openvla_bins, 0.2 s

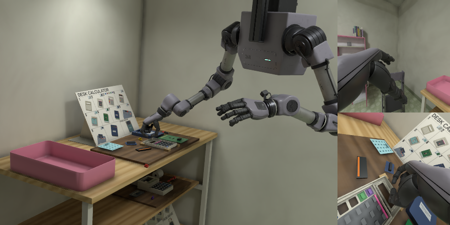R -102 131 2186, -6 98 19, -100 -7 0, 3, tips 15 33 109, 22 59 110, 5 43 74, -11 40 66, -27 38 59. L 200 17 1429, -83 49 25, 47 39 79, 96, tips 15 12 123, 26 -105 124, 5 -106 125, -16 -106 122, -40 -102 103. Base. Camera 1433, 7 -97 -21

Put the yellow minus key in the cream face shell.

114 123 142 133 81 118 9 128 128 128 128 128 128 128 128 128 128 128 128 128 128 128 128 128 128 128 128 128 255 128 128 128 128 128 128 128 128 128 128 128 128 128 128 128 128 128 128
